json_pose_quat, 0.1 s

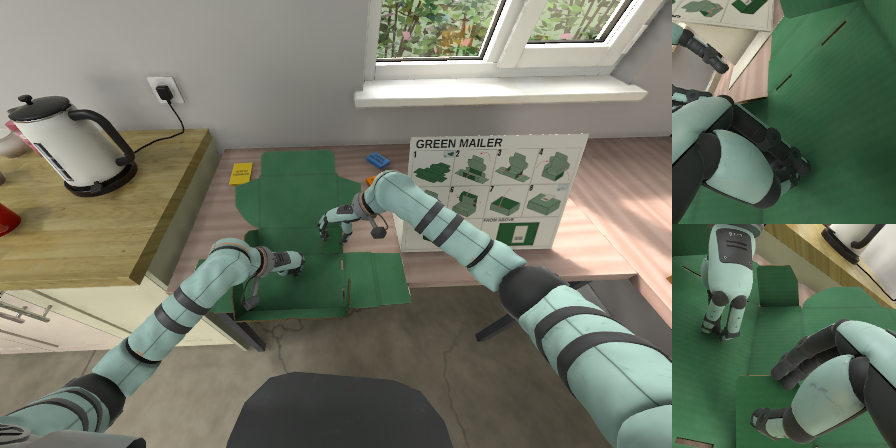R 474 41 901, -14 14 -98, 25 96 10, 28, tips 13 19 104, 17 60 105, 4 60 106. L 411 136 834, 20 -1 -98, -50 86 -11, 0, tips 10 -38 100, 20 -36 103, 3 -41 105. Base. Head 4 46. Camera 115 6 1406, 63 5 -78, 7 -100 -1
{"right": {"position": [0.474, 0.041, 0.901], "rotation": [0.076, -0.123, -0.988, -0.059], "gripper": 0.028, "thumb": [0.013, 0.019, 0.104], "index": [0.017, 0.060, 0.105], "middle": [0.004, 0.060, 0.106]}, "left": {"position": [0.411, 0.136, 0.834], "rotation": [0.098, -0.262, 0.960, -0.032], "gripper": 0.000, "thumb": [0.010, -0.038, 0.100], "index": [0.020, -0.036, 0.103], "middle": [0.003, -0.041, 0.105]}, "base": [0.000, 0.000, 0.000], "head": [0.073, 0.807]}

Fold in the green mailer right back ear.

{"right": {"position": [0.477, 0.035, 0.932], "rotation": [0.056, -0.065, -0.995, -0.048], "thumb": [0.013, 0.018, 0.104], "index": [0.017, 0.061, 0.105]}, "left": {"position": [0.410, 0.137, 0.828], "rotation": [0.097, -0.262, 0.960, -0.029], "thumb": [0.006, -0.036, 0.101], "index": [0.024, -0.041, 0.105]}}
